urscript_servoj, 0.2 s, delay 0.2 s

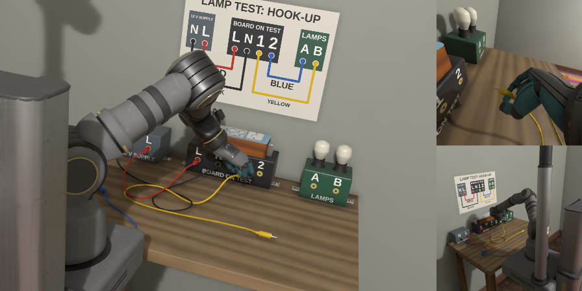R joints 47 55 51 91 86 -72 -19, 556 -201 66, 44 -14 -88, -37 -93 -3, 2, tips 15 28 90, 16 48 91, 5 38 53. Torso joints 519. Base. Camera -638 -376 596, 92 19 -35, 25 -96 13
servoj([0.8260, 0.9614, 0.8965, 1.5967, 1.5030, -1.2603, -0.3373])
rq_move(248)
set_thumb([0.015, 0.028, 0.090])
set_index([0.016, 0.048, 0.091])
set_middle([0.005, 0.038, 0.053])
set_torso([0.519])
set_base([0.000, 0.000, 0.0000])

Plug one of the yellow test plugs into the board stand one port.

servoj([0.8119, 1.0244, 0.8728, 1.5658, 1.3486, -1.0155, -0.5187])
rq_move(255)
set_thumb([0.016, 0.038, 0.085])
set_index([0.017, 0.038, 0.086])
set_middle([0.005, 0.037, 0.054])
